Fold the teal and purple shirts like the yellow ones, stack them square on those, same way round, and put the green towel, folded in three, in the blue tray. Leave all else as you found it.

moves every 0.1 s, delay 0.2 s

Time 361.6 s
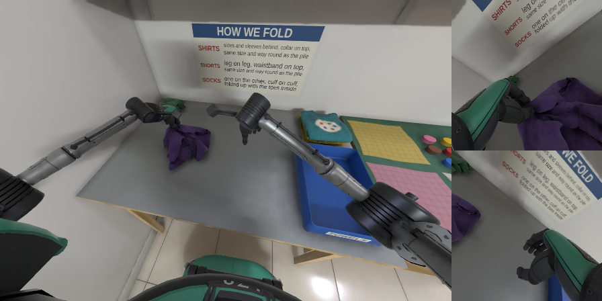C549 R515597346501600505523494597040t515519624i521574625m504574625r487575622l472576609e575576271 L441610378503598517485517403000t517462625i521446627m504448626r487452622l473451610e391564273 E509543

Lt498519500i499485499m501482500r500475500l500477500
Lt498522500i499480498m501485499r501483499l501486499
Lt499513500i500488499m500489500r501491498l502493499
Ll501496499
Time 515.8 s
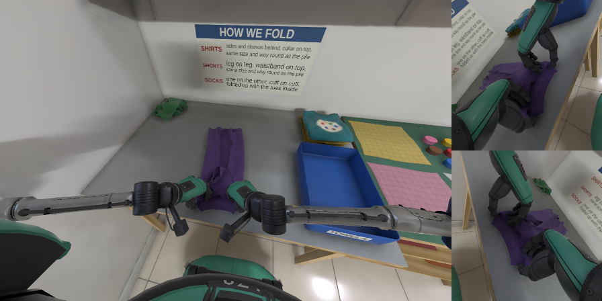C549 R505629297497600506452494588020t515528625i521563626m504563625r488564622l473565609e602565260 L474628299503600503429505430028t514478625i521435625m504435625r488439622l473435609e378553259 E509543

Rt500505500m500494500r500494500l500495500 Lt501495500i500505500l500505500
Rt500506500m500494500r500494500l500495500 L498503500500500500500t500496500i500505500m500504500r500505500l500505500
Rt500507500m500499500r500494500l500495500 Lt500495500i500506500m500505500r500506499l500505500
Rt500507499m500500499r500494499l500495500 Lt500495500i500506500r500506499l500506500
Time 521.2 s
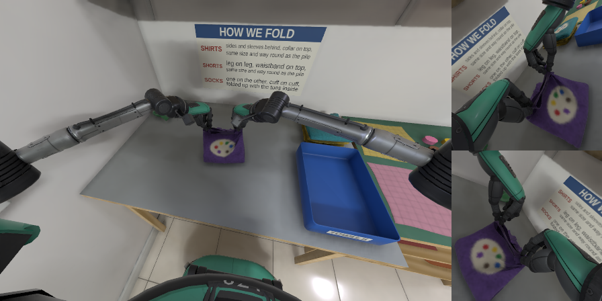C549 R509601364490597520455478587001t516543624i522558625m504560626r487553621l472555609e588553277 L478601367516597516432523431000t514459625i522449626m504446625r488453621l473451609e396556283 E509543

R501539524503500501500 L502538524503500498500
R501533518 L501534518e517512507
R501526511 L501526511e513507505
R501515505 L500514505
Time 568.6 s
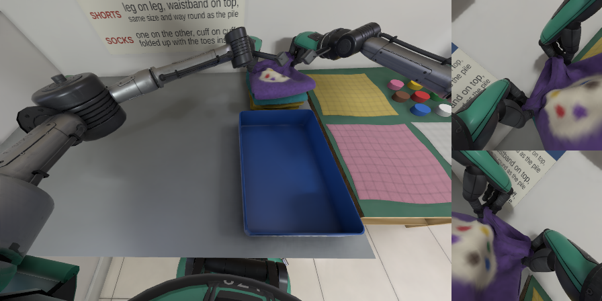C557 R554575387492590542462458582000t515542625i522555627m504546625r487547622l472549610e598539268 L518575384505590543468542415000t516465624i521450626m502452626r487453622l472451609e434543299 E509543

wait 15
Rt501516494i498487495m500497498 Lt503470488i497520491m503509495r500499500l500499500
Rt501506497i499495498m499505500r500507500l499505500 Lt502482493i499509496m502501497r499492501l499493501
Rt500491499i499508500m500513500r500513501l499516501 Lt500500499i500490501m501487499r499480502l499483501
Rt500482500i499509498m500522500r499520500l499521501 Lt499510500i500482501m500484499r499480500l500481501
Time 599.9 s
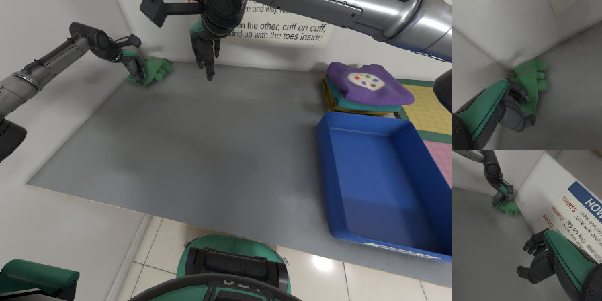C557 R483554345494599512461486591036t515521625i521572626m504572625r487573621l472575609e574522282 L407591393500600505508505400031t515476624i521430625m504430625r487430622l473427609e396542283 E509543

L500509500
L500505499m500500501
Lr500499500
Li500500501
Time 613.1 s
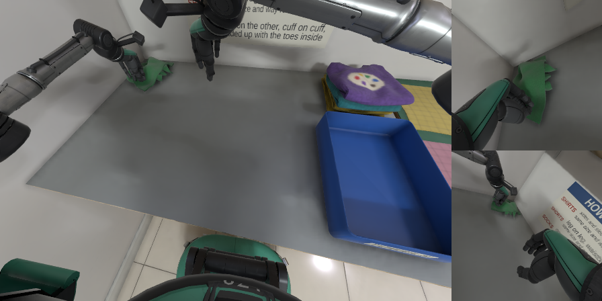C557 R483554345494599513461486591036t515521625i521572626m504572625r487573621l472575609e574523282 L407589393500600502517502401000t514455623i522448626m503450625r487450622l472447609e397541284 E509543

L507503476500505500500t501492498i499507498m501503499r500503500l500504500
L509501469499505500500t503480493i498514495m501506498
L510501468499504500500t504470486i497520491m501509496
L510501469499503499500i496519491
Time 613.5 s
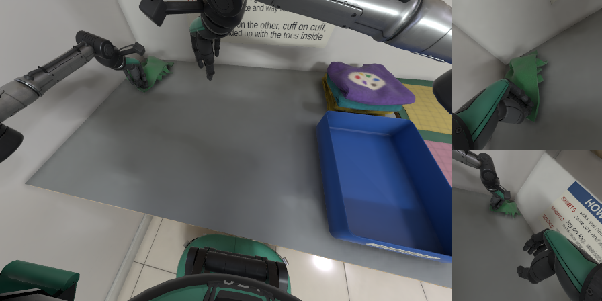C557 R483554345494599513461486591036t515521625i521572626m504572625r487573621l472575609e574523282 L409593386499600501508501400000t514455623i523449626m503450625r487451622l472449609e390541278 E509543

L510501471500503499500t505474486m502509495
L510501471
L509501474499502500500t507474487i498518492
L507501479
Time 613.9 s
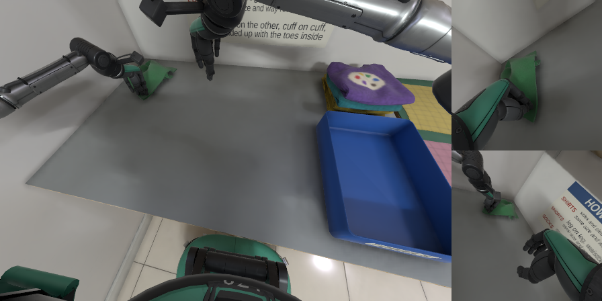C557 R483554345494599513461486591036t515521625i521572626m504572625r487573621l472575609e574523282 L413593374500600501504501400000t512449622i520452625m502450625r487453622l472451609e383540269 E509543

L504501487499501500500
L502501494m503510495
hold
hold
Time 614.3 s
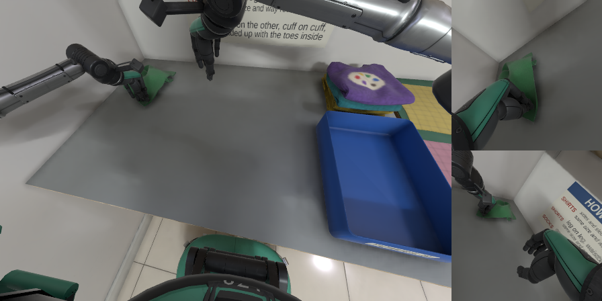C557 R483554345494599513461486591036t515521625i521572626m504572625r487573621l472575609e574523282 L416593367500600500502500400000t512449622i522453625m502450625r487453622l472451609e380539265 E509543

hold
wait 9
L501494499501500500500t506476487i497516492
L501486497t505490495i499505498m502502498r499492502l497492502
L502475495503500500500t504514502i501485502m502483501r499481502l497480503
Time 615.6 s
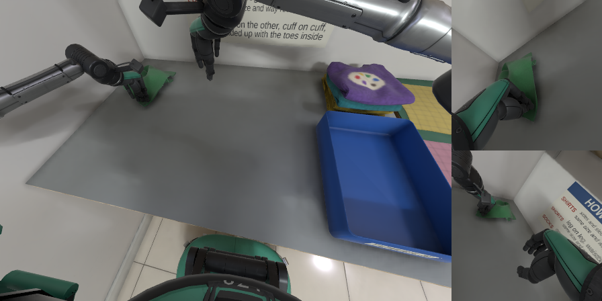C557 R483554345494599513461486591036t515521625i521572626m504572625r487573621l472575609e574523282 L416593366500600500502500400000t512448622i522453625m502450625r487453622l472451609e380538265 E509543

L503468493504500500500t502537503i500468501m500471501r499468501l500467501
L504466489504500500500t502535503i500473500m499473501r501476499l502474499
L505468486t501530501i498479499m501487499r502488498
L504474487502500500500i499491499m502492499r501493498l502494498
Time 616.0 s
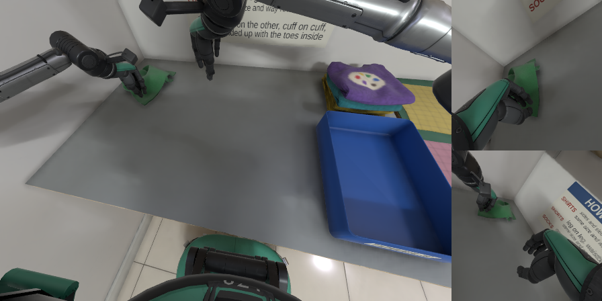C557 R483554345494599513461486591036t515521625i521572626m504572625r487573621l472575609e574523282 L417582364500600505502505400034t515475625i522427626m502425627r486424623l471421611e378535262 E509543

L503481490m502496499l501497499
L502490495
L501496498
hold
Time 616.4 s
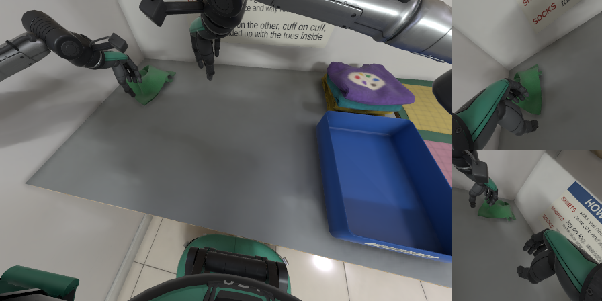C557 R483554345494599513461486591036t515521625i521572626m504572625r487573621l472575609e574523282 L418574360499600507502507400055t515488625i521418625m504418625r487418621l473415609e376533259 E509543

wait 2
L499504504t500497500i500503500m500503500r500503500l500503500
L498509510t500494500i500502500m500501500
L496515517500501500500t500498500m500502500r500502500l500502500
L495519521t500495500i500502500m500501500e507504513
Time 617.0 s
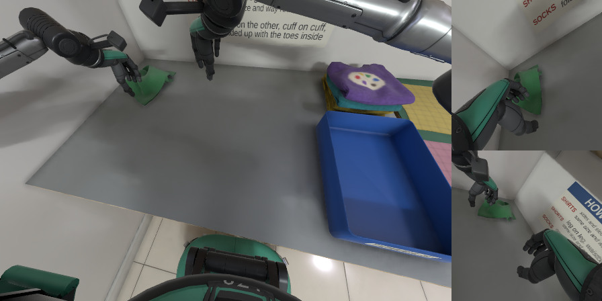C557 R483554345494599513461486591036t515521625i521572626m504572625r487573621l472575609e574523282 L418575361500600507502507400053t515487625i521419625m504419625r487419621l473417609e377534260 E509543

L494522523501501500500t500501500i500501500
L495523523
L496525519
L497526514502500500500
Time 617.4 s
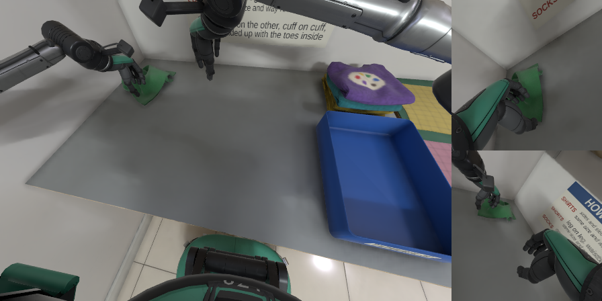C557 R483554345494599513461486591036t515521625i521572626m504572625r487573621l472575609e574523282 L416582369500600507501507400048t515484625i521421625m504420625r487420621l473418609e380536265 E509543

L498523507
L499518502
L500509500
hold
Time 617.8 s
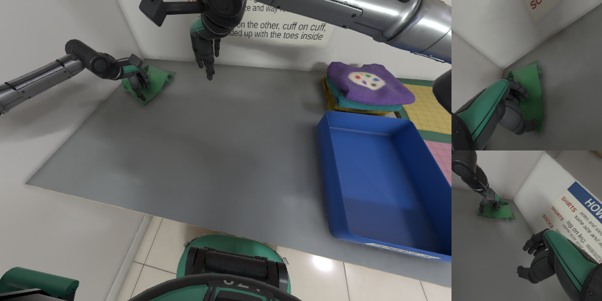C557 R483554345494599513461486591036t515521625i521572626m504572625r487573621l472575609e574523282 L415592374500600508500508400050t515485625i521421625m504421625r487420621l473418609e382539268 E509543

hold
hold
Lr501500501
hold
hold
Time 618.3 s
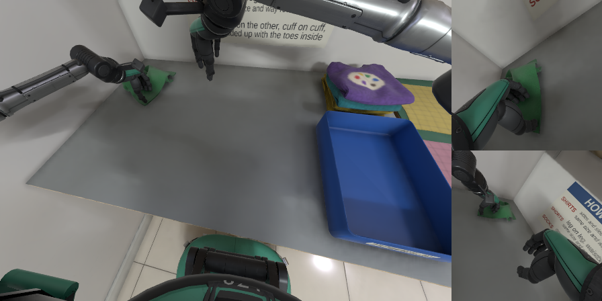C557 R483554345494599513461486591036t515521625i521572626m504572625r487573621l472575609e574523282 L415593375500600509501509400050t515486624i521421625m504421625r488420622l473418609e382540268 E509543

hold
Lt500494500i500506500m500506500r500506500l500505500
Lt500489500i500511500m500511500r500511499l500511500
Lt500488500i500512500m500512500r499513499l500512500
Lt501489500i500506500m500505500r499506500l500506500
L499504500t501496500i500504500m500505500r500504500l500504500
Lt501496500
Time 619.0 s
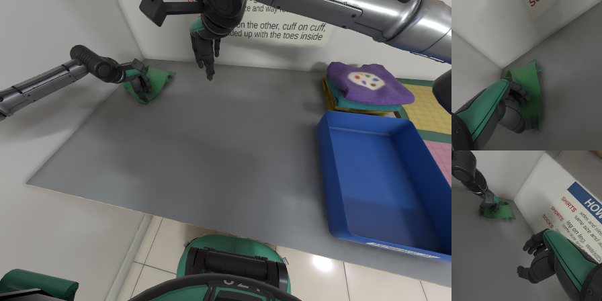C557 R483554345494599513461486591036t515521625i521572626m504572625r487573621l472575609e574523282 L415593374500600509501509400031t514477625i521432626m504431625r487431621l473429609e382540268 E509543

Lt501490497i499507498m500504499r500507500l500507500
Lt502479494i499512497m500506498r500507500l500507500
Lt502480494i499511497r500506500l500506500
Lt501491498i500505499r500504500l500504500
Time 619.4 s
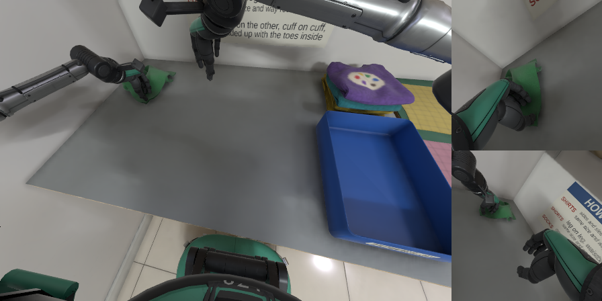C557 R483554345494599513461486591036t515521625i521572626m504572625r487573621l472575609e574523282 L415593374500600509501509400018t515470623i521437625m504435625r487436622l473434609e382540268 E509543

Lt500502501m500501500r500503500l500503500
Lt499506503i500499501r500503500l500503500
Lt499507503m500500501r500503500
Lt499506502i500498501l500502500
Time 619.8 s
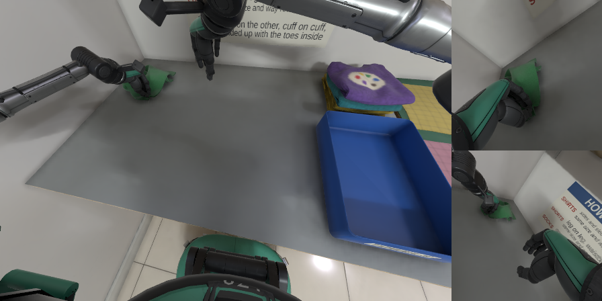C557 R483554345494599513461486591036t515521625i521572626m504572625r487573621l472575609e574523282 L415594374500600509501509400002t516458621i521444623m504439624r487442622l473440609e382540268 E509543

Lt500505502m500501501r500502500l500502500
Lt500505501
Li501499501
Lt500504501r500501500l500501500
L500500499t500504501
L500495499t500509502i500494501m500495501r500494501l499494501
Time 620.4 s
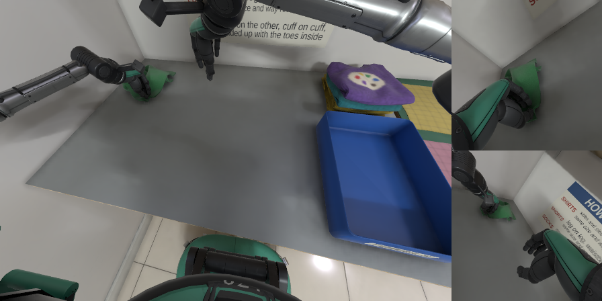C557 R483554345494599513461486591036t515521625i521572626m504572625r487573621l472575609e574523282 L415593374500600509501509400008t515464623i521442625m504440625r487445622l473443609e382540268 E509543

L500487499500501500500t499517502i500484501m500486501r500484501l498483501
L500476500t499522501i500478500m500485500r500475500l499480501
L501468501500502500500t500517500i500482500m500487500l501481499
L504466503500504500500m500490499r500488499l501487499
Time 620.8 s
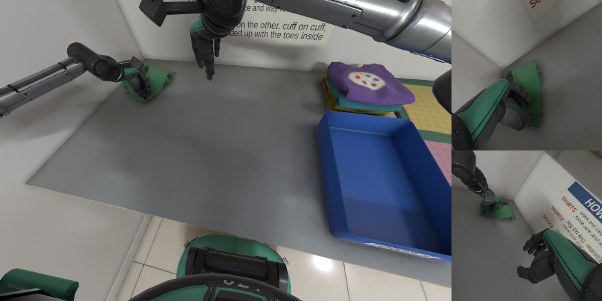C557 R483554345494599513461486591036t515521625i521572626m504572625r487573621l472575609e574523282 L415589374500600509500509400036t515479625i521428626m504428626r487431623l471429611e382539267 E509543

L507468505500507500500r500494499l501492499
L511469509500508500500
L514472511500508500500
L514476510500506500500m500499500
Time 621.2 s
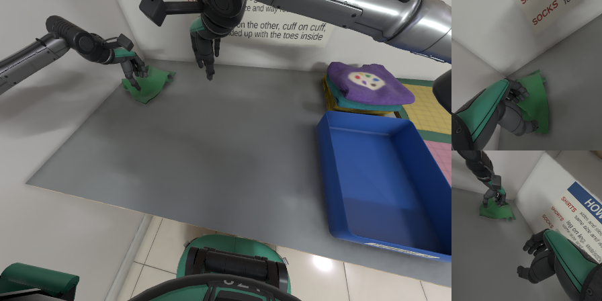C557 R483554345494599513461486591036t515521625i521572626m504572625r487573621l472575609e574523282 L417576376501600509492509401055t515489624i521418626m504418625r487417621l473415610e383537270 E509543

L510482507500505500500
L505490503
hold
hold
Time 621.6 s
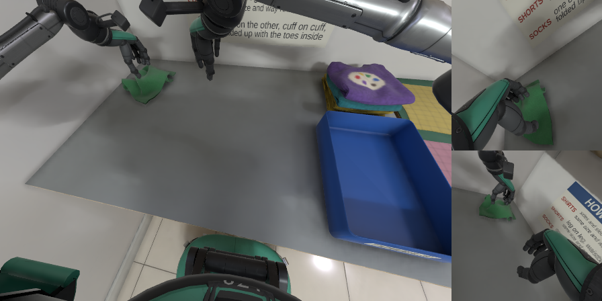C557 R483554345494599513461486591036t515521625i521572626m504572625r487573621l472575609e574523282 L422569379501600509485509402056t515489624i521418626m504418625r487417621l473415609e386536274 E509543

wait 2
L502501506500502500500t500503500i500497500m500497500r500497500l500497500
L505503514499503500500t500504500i500496500m500496500r500496500l500496500
L509505524499506500500r500497500e520500522
R500500500 L512507531499507501500
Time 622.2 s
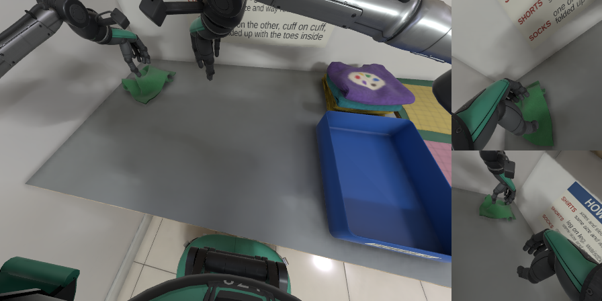C557 R483554345494599513461486591036t515521625i521572626m504572625r487573621l472575609e574523282 L422569381502600509483509402059t515490624i521417626m504416625r487415621l473413609e388536276 E509543

L512508534500508501500
L512511533499508500500
L511514531500507500500
L511517529500507500500
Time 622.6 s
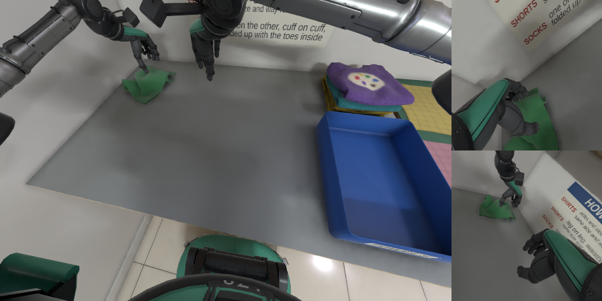C557 R483554345494599513461486591036t515521625i521572626m504572625r487573621l472575609e574523282 L426572393502600507474507404064t515493624i521414626m504414625r487413621l473411609e401537288 E509543

L508517523501505500500
L506512517501504500500
L502507509
hold
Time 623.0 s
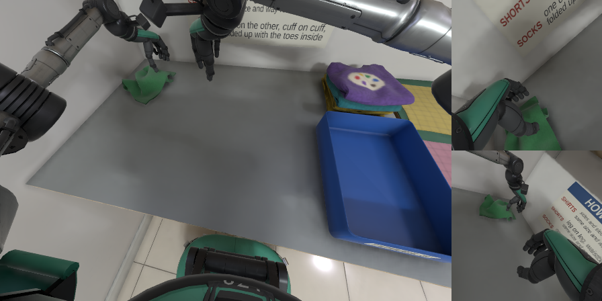C557 R483554345494599513461486591036t515521625i521572626m504572625r487573621l472575609e574523282 L430579404503600506466506406064t515493624i521414626m504414625r487413621l473411609e417536296 E509543

hold
hold
hold
L501504500
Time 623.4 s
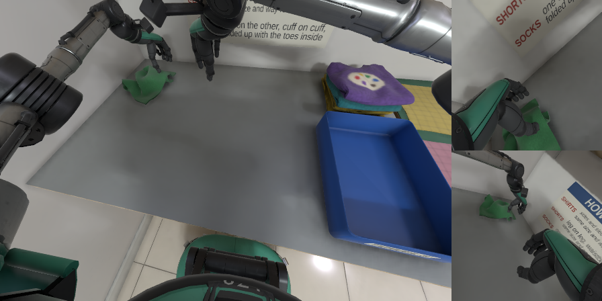C557 R483554345494599513461486591036t515521625i521572626m504572625r487573621l472575609e574523282 L430580405503600506464507407064t515493624i521414626m504414625r487413621l473411609e419536297 E509543

L500508500
L500513501
L500517501
L500519501
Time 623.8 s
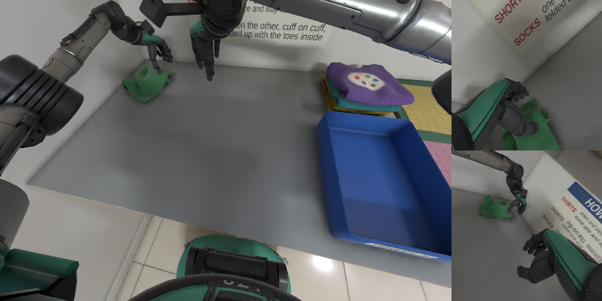C557 R483554345494599513461486591036t515521625i521572626m504572625r487573621l472575609e574523282 L430582405503600506465507407064t515493624i521414626m504414625r487413621l473411609e420537297 E509543

L499519502
L500515502
L500511501
L500506500
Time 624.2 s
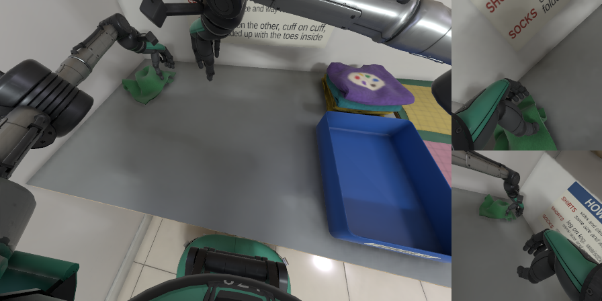C557 R483554345494599513461486591036t515521625i521572626m504572625r487573621l472575609e574523282 L430589406503600506465507407064t515493624i521414626m504414625r487413621l473411609e424538298 E509543

hold
hold
Lt501499500
hold
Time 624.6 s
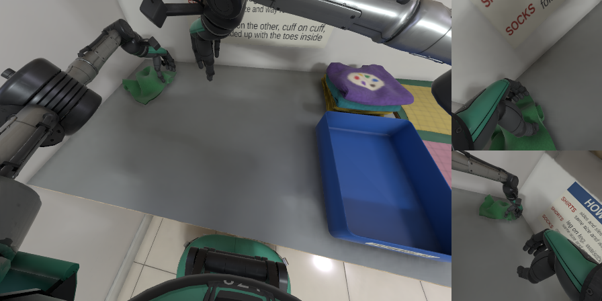C557 R483554345494599513461486591036t515521625i521572626m504572625r487573621l472575609e574523282 L430591406502600506465507407064t515493624i521414626m504414625r487413621l473411609e425538299 E509543

Lt501494500i500504499m500505500r500505500l500503500
hold
Lt500494500i500504500m500505500r500505500l500503500
Lt500495500i500505500m500505500r500505500l499503500
Lt500495500i500505500m500505500r500505500l500504500
Lt500495500i500505500m500505500r500505500
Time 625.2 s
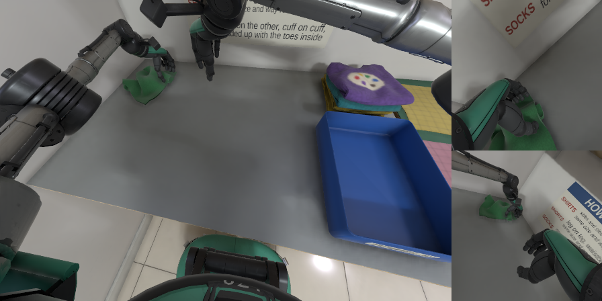C557 R483554345494599513461486591036t515521625i521572626m504572625r487573621l472575609e574523282 L430591406502600506465507407056t515490624i521418625m504419625r487419621l473415610e425538299 E509543

Lt500495500i500505500m500505500r500505500l500503500
Lt500495500i500504500m500505500r500505500l500503500
Lt500495500i500504500m500505500r500505500l500503500
Lt500495500i500504500m500505500r500505500l500503500
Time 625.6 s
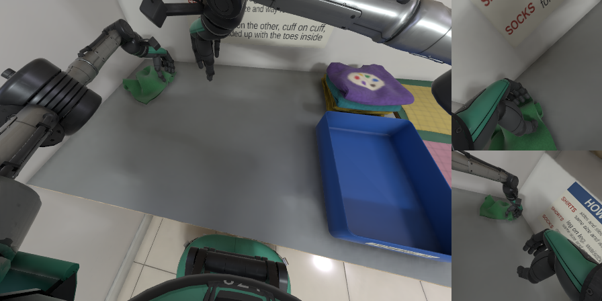C557 R483554345494599513461486591036t515521625i521572626m504572625r487573621l472575609e574523282 L430591406502600506465507407046t515487624i521425625m504425625r487425621l473419610e425538299 E509543

Lt500495500i500504500m500505500r500505500l500503500
Lt500495500i500504500m500505500r500505500l500503500
Lt500495500i500504500m500505500r500505500l500503500
Lt500495500i500504500m500505500r500505500l500503500
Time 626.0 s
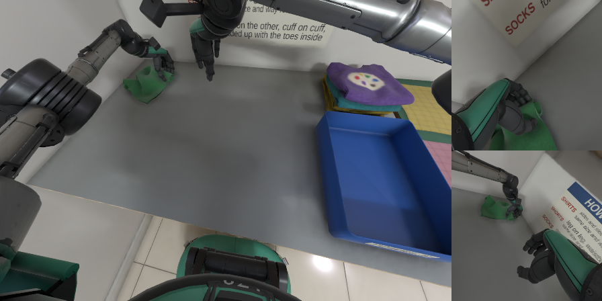C557 R483554345494599513461486591036t515521625i521572626m504572625r487573621l472575609e574523282 L430591406502600506465507407037t515483624i521430625m504432625r487431621l473423610e425539299 E509543

Lt500495500i500504500m500505500r500505500l500503500
Lt500495500i500504500m500505500r500505500l500504500
Lt501495500i500504500m500505500r500505500l500504500
Lt501495500i500504500m500505500r500505500l500504500
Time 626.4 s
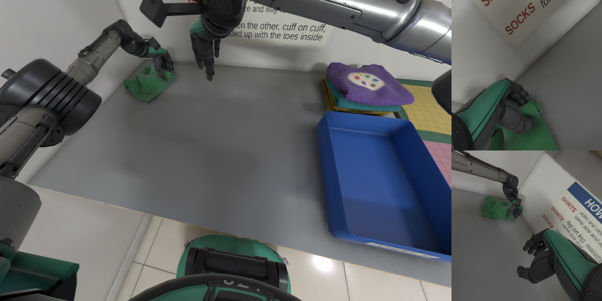C557 R483554345494599513461486591036t515521625i521572626m504572625r487573621l472575609e574523282 L430591406502600506465507407028t514479624i521435625m504438625r487437622l473427610e425539299 E509543

Lt500495500i500505500m500505500r500505500l500505500
Lt500494500i500505500m500505500r500505500l500505500
Lt500494500i500505500m500505500r500506500l500505500
Lt500493500i500505500m500506500r500506500l500506500
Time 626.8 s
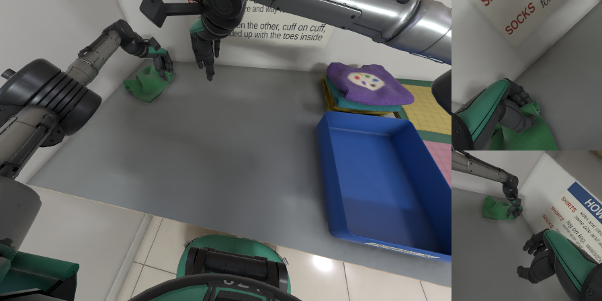C557 R483554345494599513461486591036t515521625i521572626m504572625r487573621l472575609e574523282 L430591406502600506465507407020t515476624i521440625m504443626r487443622l473433610e425539299 E509543

Lt500497500i500506500m500506500r500506500l500506500
Li500506499m500507499r500507499l500506500
Li500507499m500506499l500506500
Li500507499l500506500
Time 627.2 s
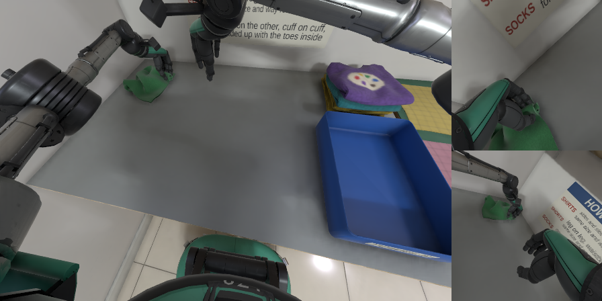C557 R483554345494599513461486591036t515521625i521572626m504572625r487573621l472575609e574523282 L430591406502600507465507407014t514475625i521444626m504448627r487449623l472440610e425539299 E509543

Ll500506500
Lt501488498i499504498m501504498l500507499
Lt502475493i498510495m501507496
Lt504464487i498516492m501510494
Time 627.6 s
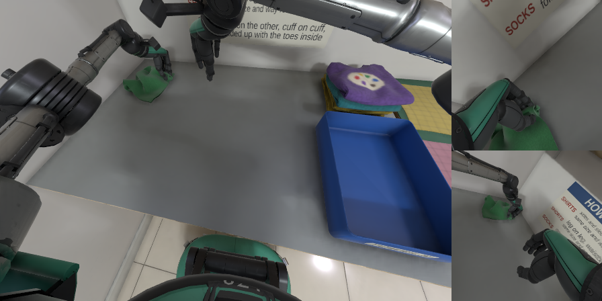C557 R483554345494599513461486591036t515521625i521572626m504572625r487573621l472575609e574523282 L430591407503600507465507407012t514476625i522449626m504451626r487452622l472447610e425539299 E509543

Lt504461485i498518492m501511494l501501500
hold
hold
Lt504463484i498518491
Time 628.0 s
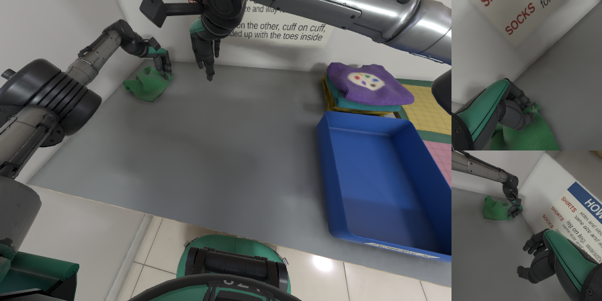C557 R483554345494599513461486591036t515521625i521572626m504572625r487573621l472575609e574523282 L430591406502600507465507407005t515471625i521450625m503452626r487452622l472451609e425539299 E509543

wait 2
Li498519491
hold
R502500498 L500497499
R506500494501499500500 L501489497t504463484
R512500489502498501500e518499494 L501478493501500500500
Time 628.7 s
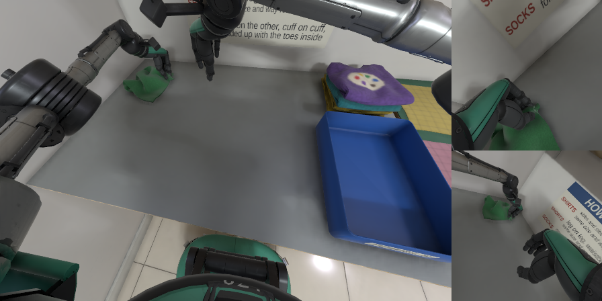C557 R483554344494599513461486591036t515521625i521572626m504572625r487573621l472575609e574523282 L430591406503600507464507407005t515471625i521451625m503452626r487452622l472451609e424539299 E509543

R517499484502498501500 L503467488502500500500e462497486
R521499481502497501500 L504462483502500499500
R522500480502497501500 L506462479502501499500
R523502481502497501500 L506468474501501499500
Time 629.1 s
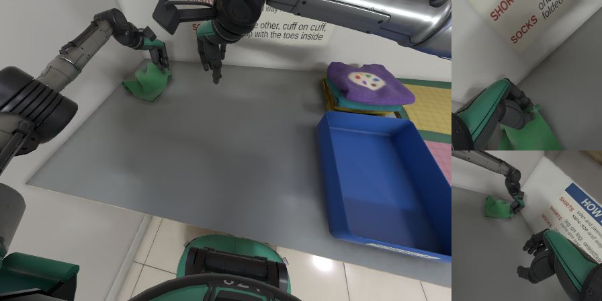C557 R489554339493598516458483589036t515521625i521572626m504572625r487573621l472575609e583523278 L431580402503600509464509407005t515471625i521450625m503452626r487452622l473451609e411538293 E509543

R523502482502497501500 L507471470501501499500
R523502482502497501500 L508472467502501499500
R522502482502497501500 L509472465502502499500t504463484
R522501482502497502500 L510472464
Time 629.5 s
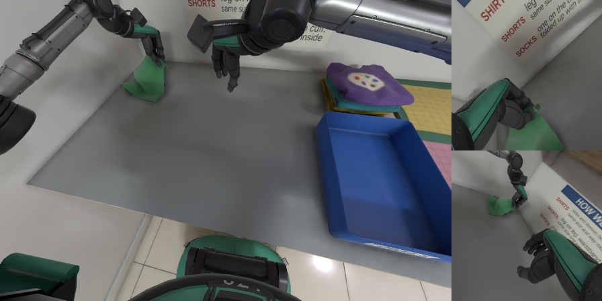C557 R499555332490598519455479587036t515521625i521572626m504572625r487573621l472575609e594526272 L434568391503599511463512408005t515471625i521450625m503452626r487452622l473451609e398537285 E509543

R522502482502497502500 L511473465501502498500
R522503483502498501500 L512473467502501498500
R521502483502498501500e522500477 L512473468502501499500e484490484
R520501484502497501500 L513472469502502499500
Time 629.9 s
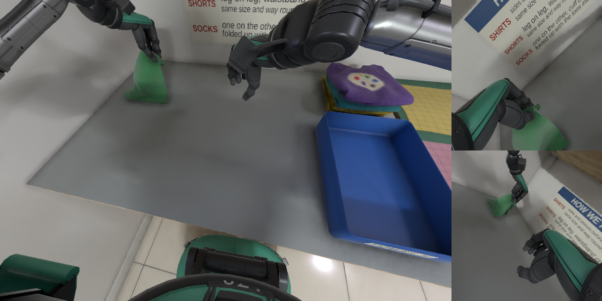C557 R507556325487597522452475584036t515521625i521572626m504572625r487573621l472575609e605528263 L439558377506599514462515409005t515470625i521450626m503452626r487453622l473451609e388535277 E509543

R520501484502497501500 L514473468
R520502484502497501500 L515474468502502498500
R521502483502498501500 L515474468
R518502485501498501500 L513476472502501499500
